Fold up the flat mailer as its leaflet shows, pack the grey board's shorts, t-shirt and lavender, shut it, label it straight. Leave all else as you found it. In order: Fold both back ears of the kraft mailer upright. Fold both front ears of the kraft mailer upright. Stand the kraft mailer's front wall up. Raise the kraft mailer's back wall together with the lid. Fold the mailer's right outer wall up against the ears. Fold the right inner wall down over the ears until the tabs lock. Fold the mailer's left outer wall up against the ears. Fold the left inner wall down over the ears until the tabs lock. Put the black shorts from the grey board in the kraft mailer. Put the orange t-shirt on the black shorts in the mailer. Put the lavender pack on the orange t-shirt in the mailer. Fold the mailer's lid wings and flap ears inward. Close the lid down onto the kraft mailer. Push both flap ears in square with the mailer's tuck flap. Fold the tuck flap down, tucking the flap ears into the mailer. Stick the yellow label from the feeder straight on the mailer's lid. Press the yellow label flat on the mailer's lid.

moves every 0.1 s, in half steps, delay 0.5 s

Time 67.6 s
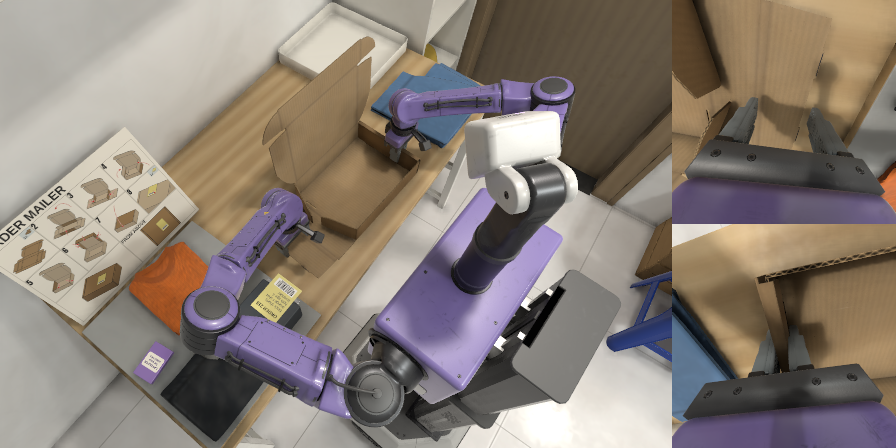C562 R543768453500600501437500423017e623693438 L471768380504600506436507423070e447679304

L514506520
L512504518
L512492516
L512480516
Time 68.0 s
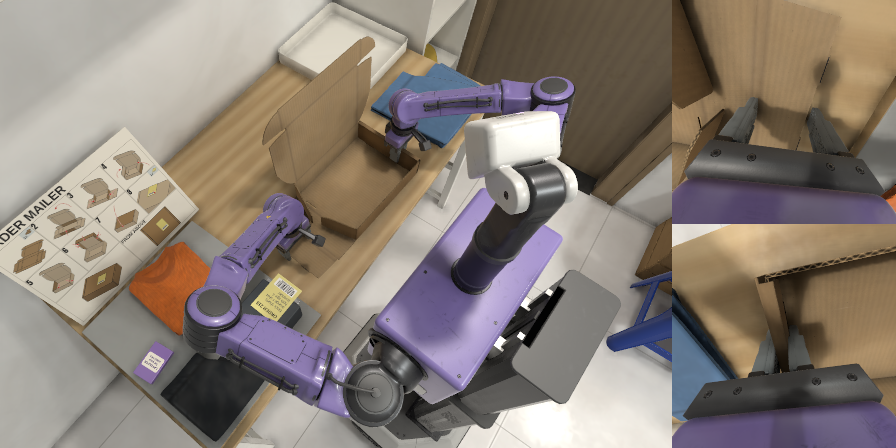C562 R543768453500600501437500423017e624693438 L472773380505600506437507423071e448681305

R498520496 L512468516
L514462516
L516462520e502486500
L518462522e502488500
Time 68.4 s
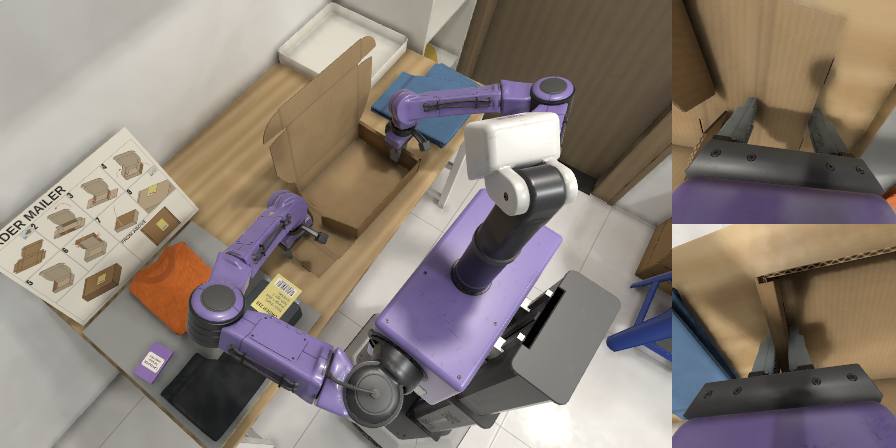C562 R544768453501600502436502423017e623693438 L472773381503600504437505423073e449681308

L520466522e504488504
L519466524e506488508
L523466531e508490512
L529466535
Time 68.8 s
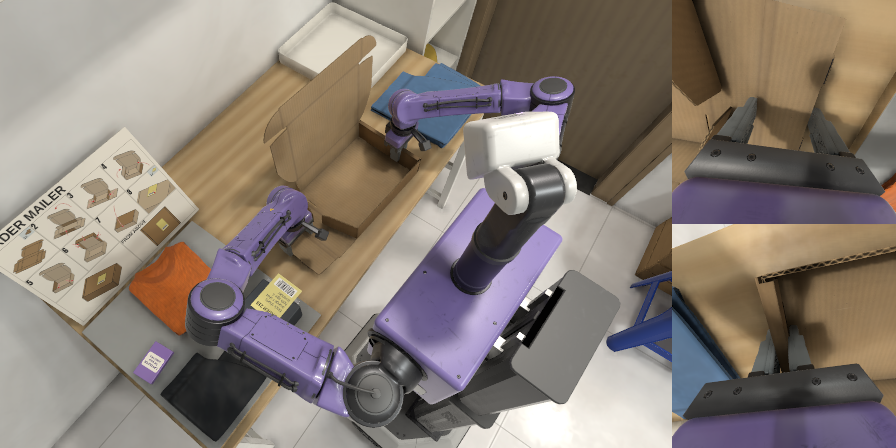C562 R544768453501600502436502423017e623693438 L473769382503600504437505423073e449679308

L533466541504500496500
L535472545506500494500
L537478547510500490500
L539486549514500486500
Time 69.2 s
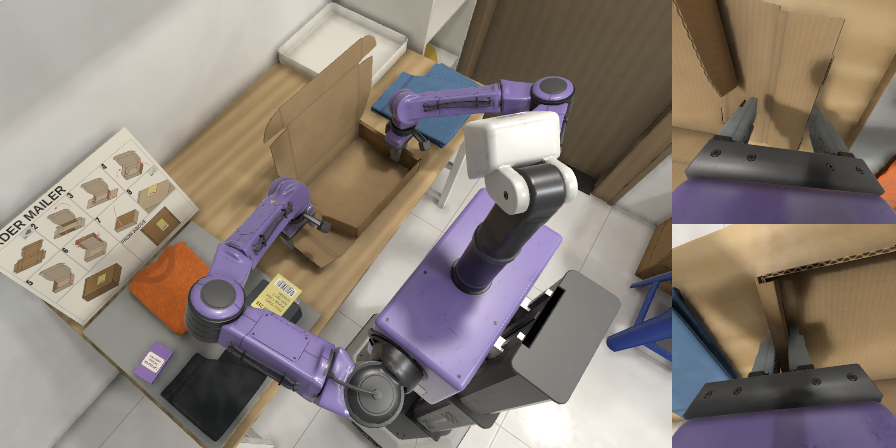C562 R544768453501600502436502423017e623692438 L475762384503600504437505423072e450676308

L537498549516500486500e502520510
L535506549516500486500e502526512
L531514545520500484500e496536506
L529518541524500481500e488540492
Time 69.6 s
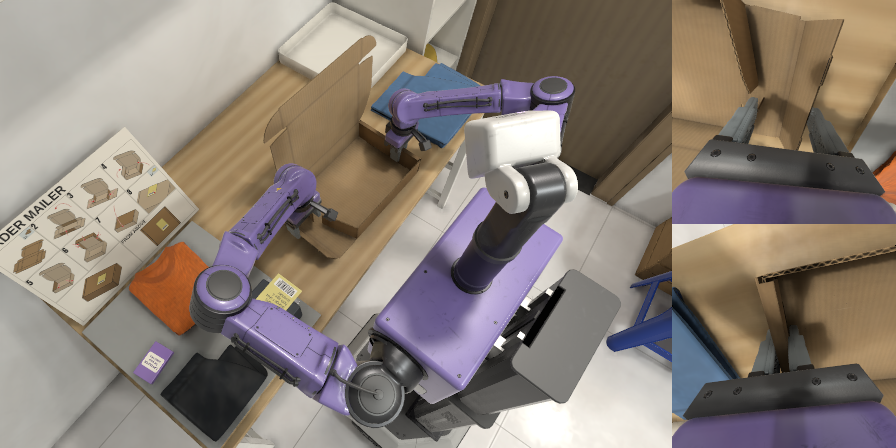C562 R544768453501600502436502423017e623692438 L479756390504600506437507423071e452673312

L523522535531500477500e479554476
L519520528529500477500
L508500516510500490500
L496482502488500510500
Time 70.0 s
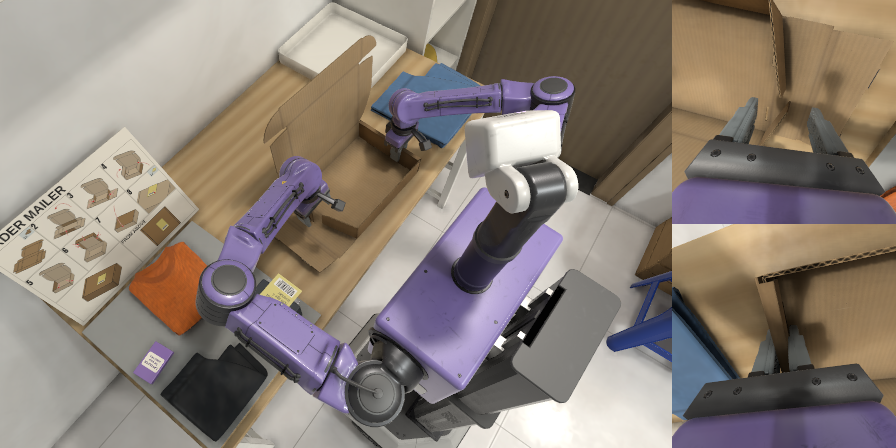C562 R544768453501600502436502423017e623693438 L486755398511598514438518424070e453676315

L478472482474500521500
L465470459471500525500
L449476443484500514500e487466466
L443482435498500500500e466490429
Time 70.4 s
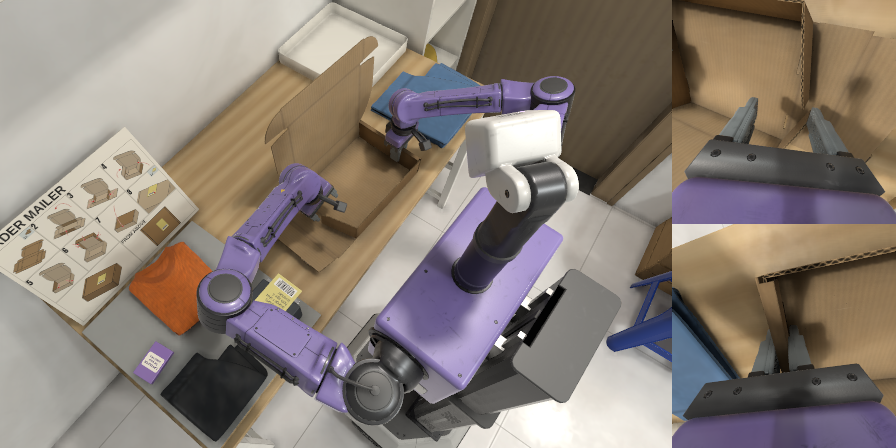C562 R544768453500600501436501423017e623692438 L491757404523593529441537428070e451684312

L439492433510500488500e450512395
L443502433518500484500e453528385
L449516441522500480500
L459532451526500479500
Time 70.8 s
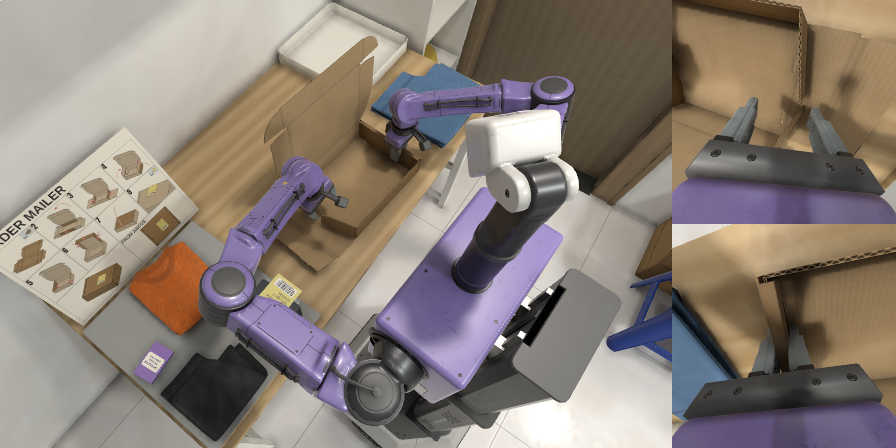C562 R544768453500600501436501423017e623692438 L489754401516597520439525425070e453677315

L478556478527500477500
L500572504522500480500
L519566528514500486500
L529550541506500494500e505538534
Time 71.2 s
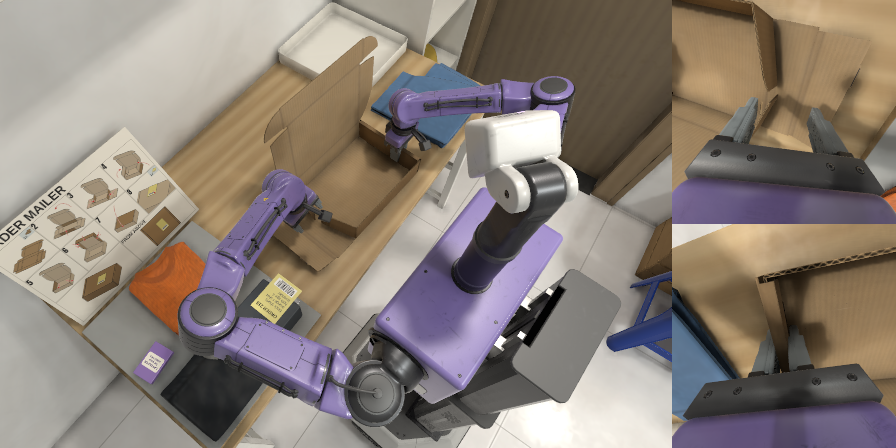C562 R544768453500600501436501423017e623692438 L479751390518596523439529426070e446677300

L533538545500500500500
L533532543
L523524531
hold
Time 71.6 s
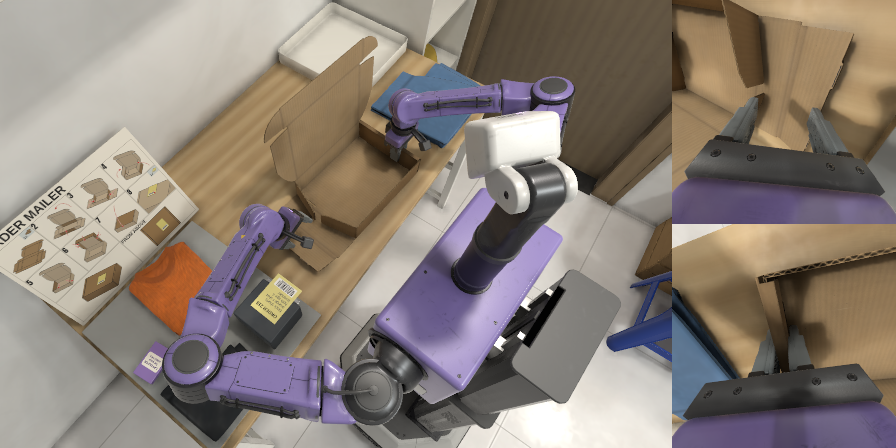C562 R544768453501600502436502423017e623693438 L475759384530588537444548432070e442687285

L504508508
hold
hold
L494490498494500506500
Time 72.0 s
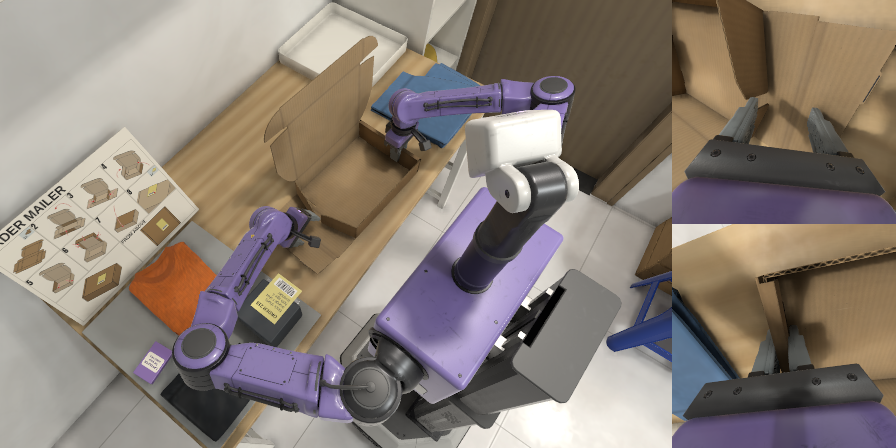C562 R544768453500600502436501423017e623692438 L480766390532586539445550433070e443692292

L484478488484500512500
L473480475476502519500
L467494469469502523500e508456522
L463508465465502527500e511466532
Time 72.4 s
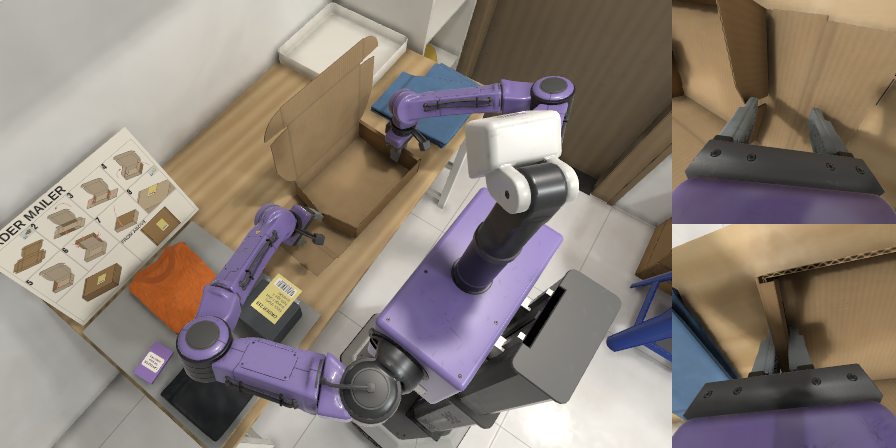C562 R544768453500600502436502423017e623692438 L481767392531587538445549433071e444692295

R498520496 L463514465465500527500
L463526467467500525500
R500520496 L469540473474500521500
L480546484482502516500
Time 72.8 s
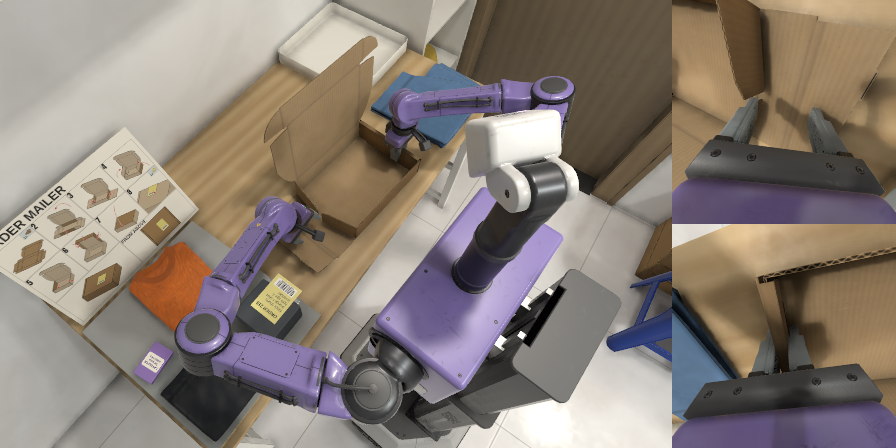C562 R544768453500600502436501423017e623692438 L479765389524592530441539429070e444687296

L488540494
L496526500
L498512502
hold
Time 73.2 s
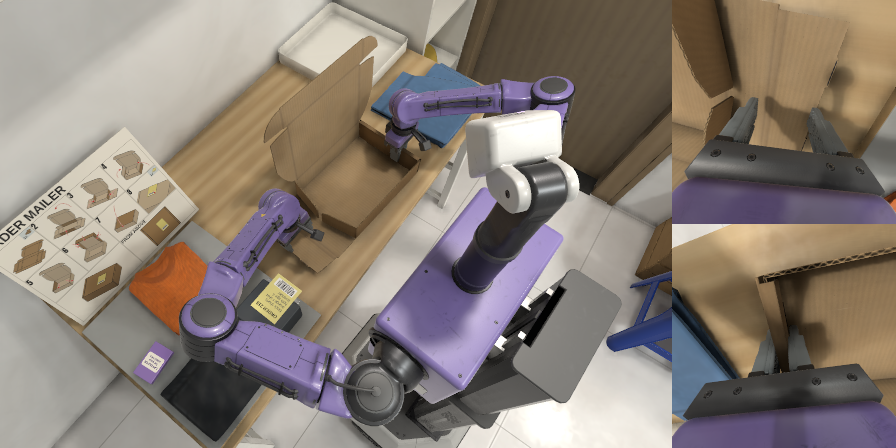C562 R544768453500600502436501423017e623692438 L473767383509599511437515424070e446682301

hold
L506504510
L512502516
L517500524e506508514
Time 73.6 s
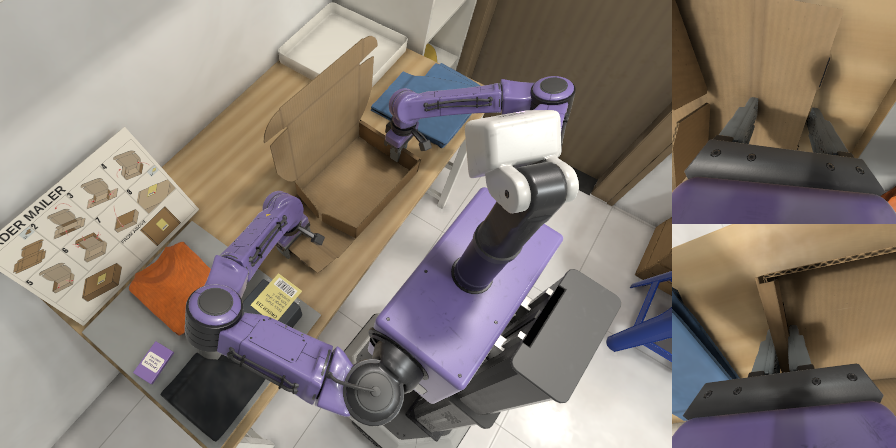C562 R544768453500600501436501423017e623692438 L471773381504600505435507424070e448682306

L519498526502498498500
L515486524
L519474526
L523466529
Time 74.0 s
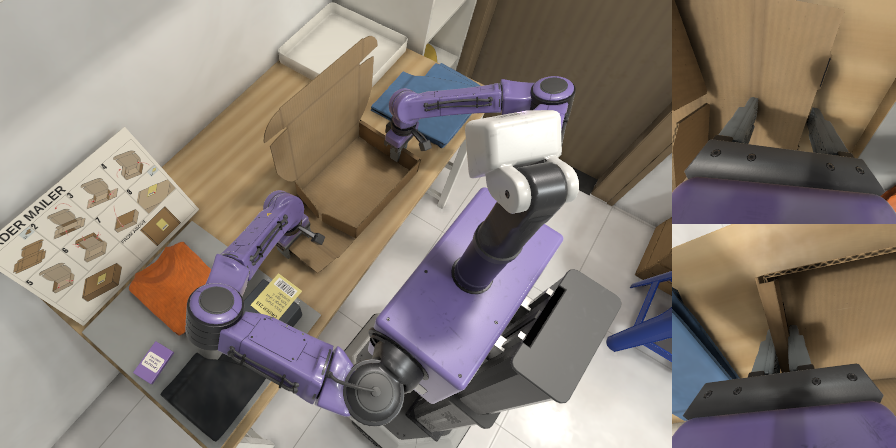C562 R544768453500600502436501423017e623692438 L471773381504600505435506424071e448682306

L525466531
L527470533
L529474535
L529476537504500494500e510502518
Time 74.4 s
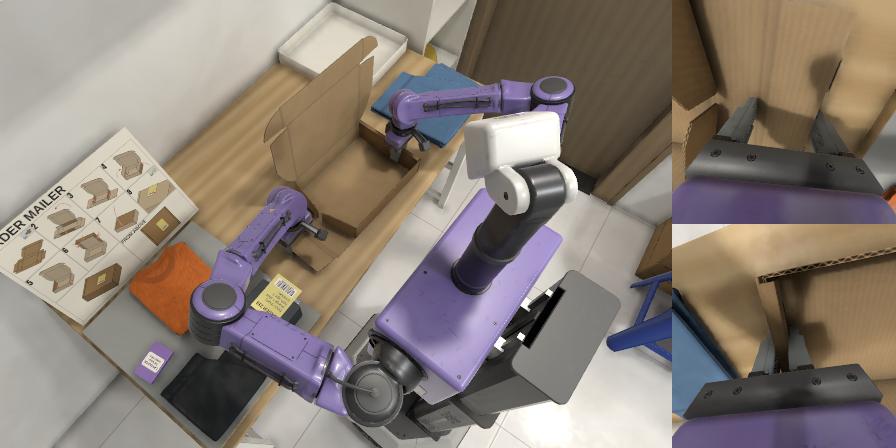C562 R544768453501600502436502423017e623692438 L472771384503600505436506423073e449682308

L531476541508500492500
L535482545514500488500
R498520496 L537488549520500484500
L533496545524500479497
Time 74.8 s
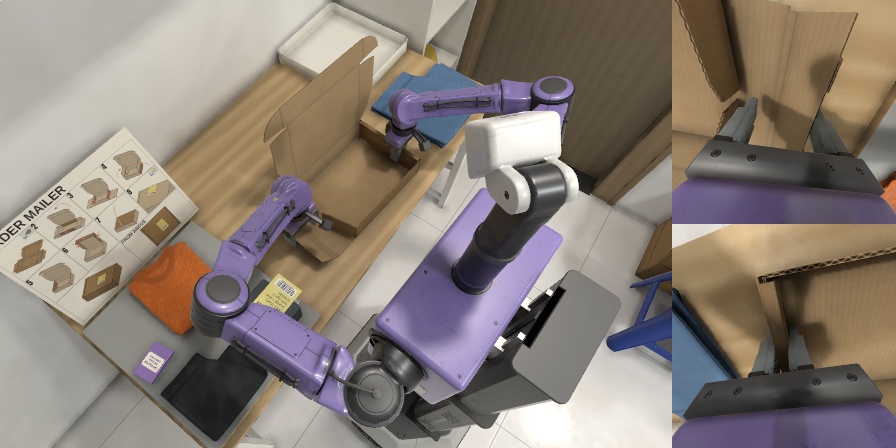C562 R544768453500600502436502423017e623692438 L476765387503600505436506423071e451678311

L531500543531500475500e481540474
L525506535533500471500e475550461
L523504531533500473500e477550461
L525482533512500488500e500514502
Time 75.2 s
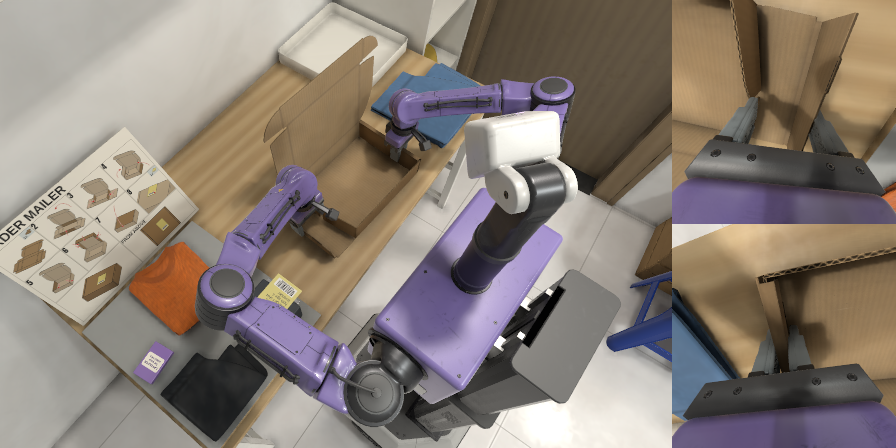C562 R544768453500600502436501423017e624693438 L481761394508599510436512424071e452678314

L525458535490500508500
L506450512474500521503
L478460480469500523500
L453474449484498514500
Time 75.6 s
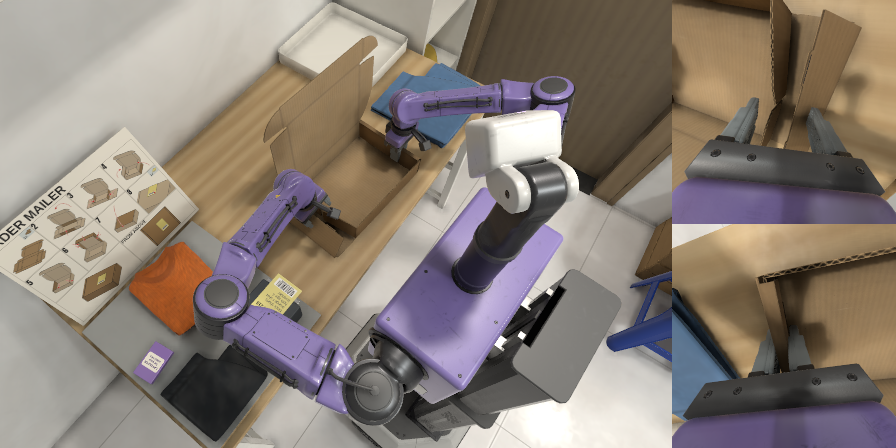C562 R544768453500600502436501423017e623692438 L486761400521594526439533428068e450683311

L441484437498500500500e466488429
L439492433512500490500e450512397
L443500437518500482500e451530383
L449516443522500480500e459544383
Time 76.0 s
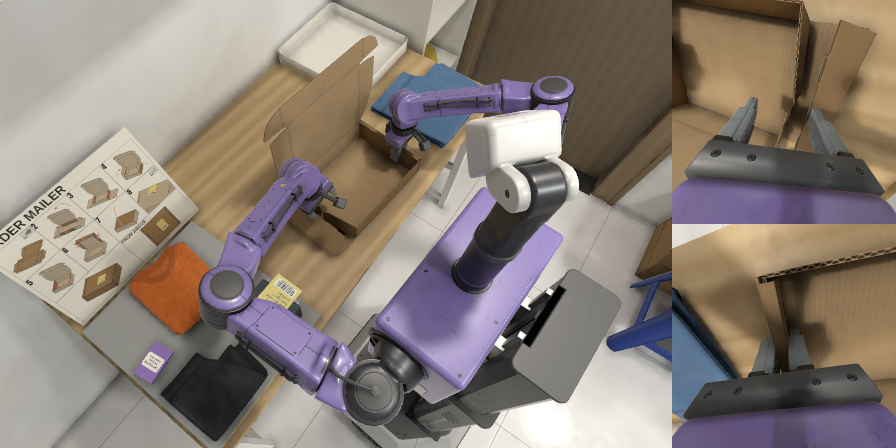C562 R544768453500600502436501423017e623692438 L489754403517596521438528427072e452681314

L457534453525500477500
L476556477525500477500
L500570504522500478500
L519568528514500488500
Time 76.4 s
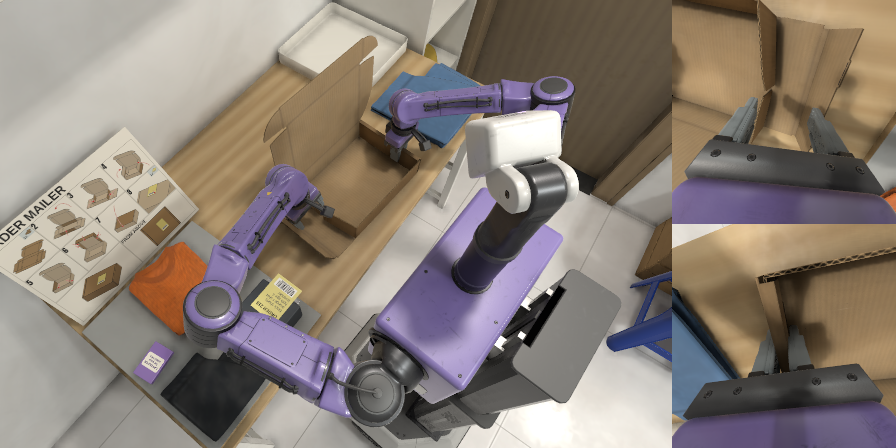C562 R544768453500600502436502423017e623692438 L480751392517596521438527426071e448677306

L529552541
L533538545e509520548
L533532543498500502500e511520548
L523522531e509516536
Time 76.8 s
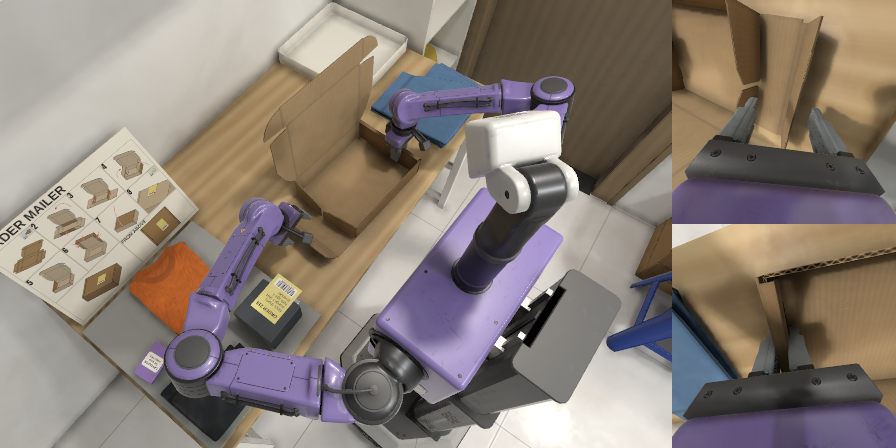C562 R544768453500600502436502423017e623692438 L474757385529589535443546432071e442686287

L510512518e506502522
Le502498508
hold
hold
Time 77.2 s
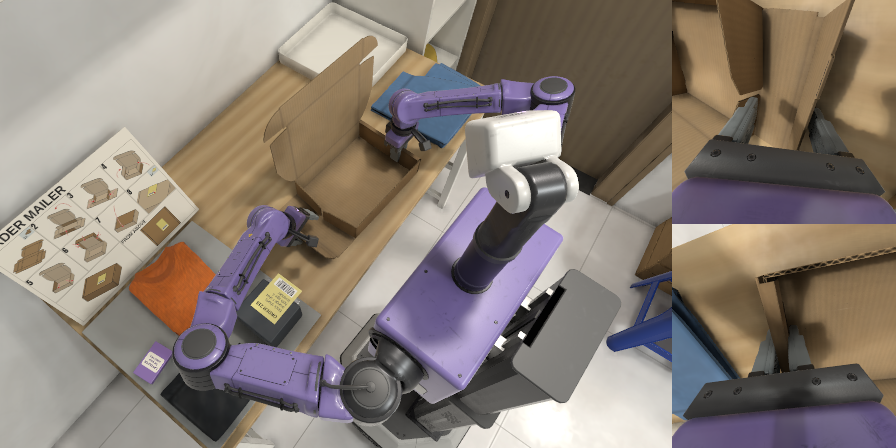C562 R544768453500600502436502423017e623692438 L479766391532586539444551434071e443692291

hold
hold
hold
L496504502
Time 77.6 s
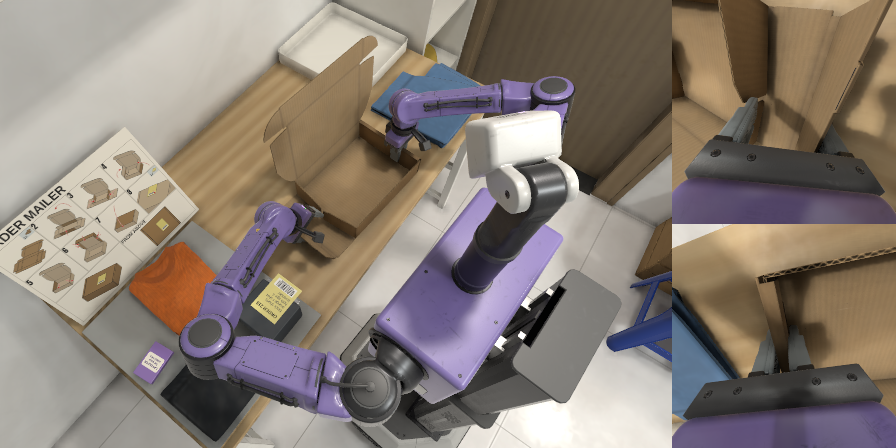C562 R544768453500600502436502423017e623692438 L481768394532587538444550434071e444694296

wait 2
L500508508492500506500
L504514512484500514500
L508518516478500518500
L510518518478500520500
L514520520478502520497e528484569
L516518522480502518500
L514514522488500510500
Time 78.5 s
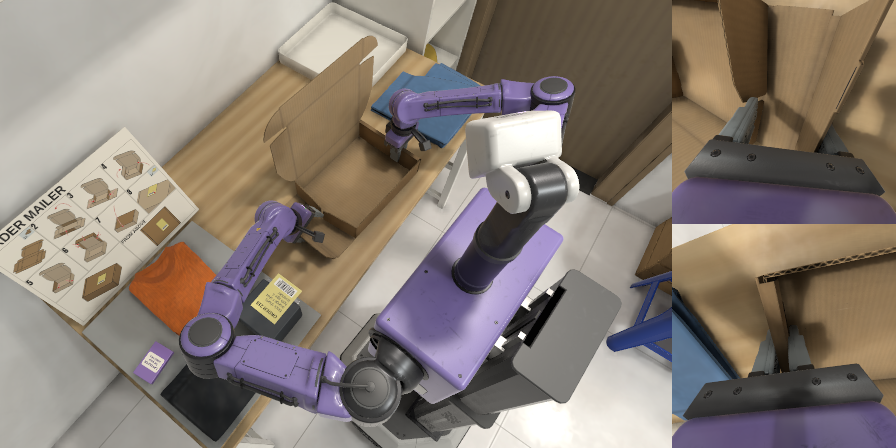C562 R544768453500600502436502423017e623692438 L481768394531588536444548432071e444694296

L514508520498500502496
L514492518506500494508
R496518494 L518476518512500490510
L520460522514500488503
